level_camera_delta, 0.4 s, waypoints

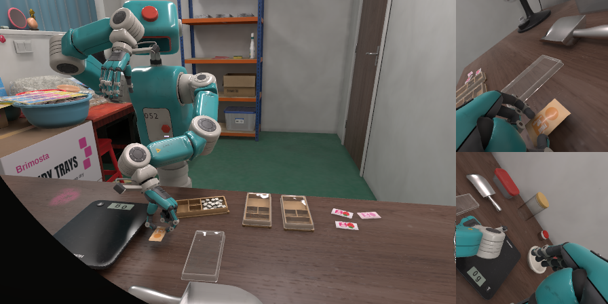R -241 102 663, 0 100 0, -17 0 -99, 63, tips 10 -8 81, 14 69 82, 3 70 83, -8 70 80, -19 69 68. L -143 365 504, -8 93 -35, -98 0 22, 12, tips 11 -14 72, 11 -44 73, 4 -29 44, -7 -27 40, -14 -27 36. Camera 388, -1 35 94, 100 1 0

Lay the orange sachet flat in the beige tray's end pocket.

R500500500500500500500 L504480514503534496488t500496499i500504498m500500501r500500500l500500500
